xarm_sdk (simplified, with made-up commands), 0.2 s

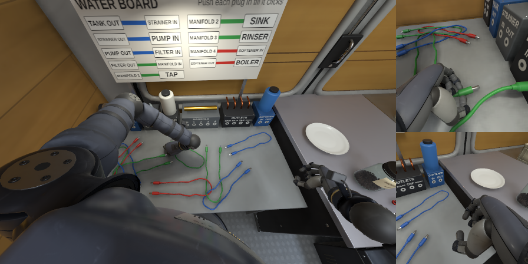R 419 -240 204, 18 47 -86, 93 -36 0, 14, tips 17 26 107, 17 67 107, 6 44 74, -10 40 66, -22 39 60. L 416 342 -3, 37 34 -87, 69 -72 1, 4, tips 18 -32 106, 18 -59 108, 6 -43 74, -10 -40 66, -21 -39 60. Base. Head 25 54. Camera 116 30 701, 53 25 -81, 42 -91 0
right.set_servo_cartesian([419.2, -240.4, 203.8, 179.8, -30.2, 68.9])
right.set_gripper_position(124)
right.move_thumb(17.0, 26.3, 106.8)
right.move_index(17.4, 67.2, 107.5)
right.move_middle(6.2, 43.6, 74.3)
right.move_ring(-9.7, 40.4, 66.2)
right.move_little(-21.5, 39.1, 59.9)
left.set_servo_cartesian([416.0, 342.1, -3.3, 179.6, -30.0, 43.9])
left.set_gripper_position(37)
left.move_thumb(17.7, -32.1, 106.5)
left.move_index(18.3, -59.2, 107.8)
left.move_middle(5.7, -43.3, 74.3)
left.move_ring(-9.8, -40.0, 65.9)
left.move_little(-21.2, -39.3, 60.0)
base.move(0.0, 0.0, 0.0)
head.move(24.8, 54.3)

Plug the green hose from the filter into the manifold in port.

right.set_servo_cartesian([419.6, -240.2, 203.5, 179.9, -30.1, 68.9])
right.set_gripper_position(123)
right.move_thumb(17.3, 26.4, 106.5)
right.move_index(17.2, 66.9, 107.6)
right.move_middle(6.2, 43.9, 74.6)
right.move_ring(-10.5, 40.5, 66.2)
right.move_little(-20.8, 39.1, 59.8)
left.set_servo_cartesian([416.1, 342.0, -2.4, 179.6, -29.9, 43.9])
left.set_gripper_position(0)
left.move_thumb(18.7, -41.1, 102.5)
left.move_index(20.3, -51.2, 103.8)
left.move_middle(6.8, -43.3, 71.3)
left.move_ring(-9.8, -40.0, 62.9)
left.move_little(-21.3, -39.3, 58.0)
base.move(0.3, 0.0, 0.0)
head.move(24.7, 54.3)
